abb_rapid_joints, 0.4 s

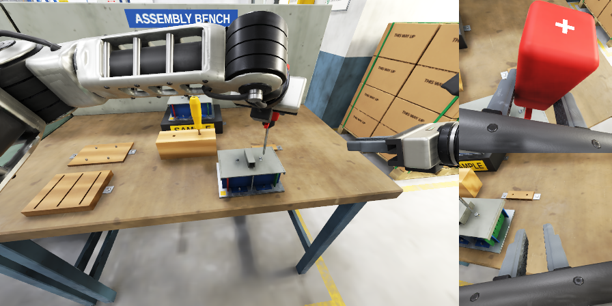R joints 80 93 -73 134 -99 39 17, 435 -262 160, 73 42 -54, 50 -87 0, 21. L joints 102 14 -83 109 -128 83 77, 483 -71 219, 76 -28 -58, -34 -94 0, 42. Torso joints 338. Base. Camera 126 4 373, 78 4 -63, 5 -100 0
T_ROB_R: MoveAbsJ [80.2,93.3,-72.7,133.6,-98.7,39.3,17.2], vmax, fine, tool0;
T_ROB_R: g_MoveTo 21.0;
T_ROB_L: MoveAbsJ [102.4,13.7,-82.5,108.6,-128.1,82.7,77.5], vmax, fine, tool0;
T_ROB_L: g_MoveTo 41.9;
Set_torso [337.9];
Set_base [0.0,0.0,0.0];

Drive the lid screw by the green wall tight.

T_ROB_L: MoveAbsJ [101.7,14.5,-83.1,109.8,-129.4,82.4,78.0], vmax, fine, tool0;
T_ROB_L: g_MoveTo 31.8;
Set_base [-0.1,0.0,0.0];
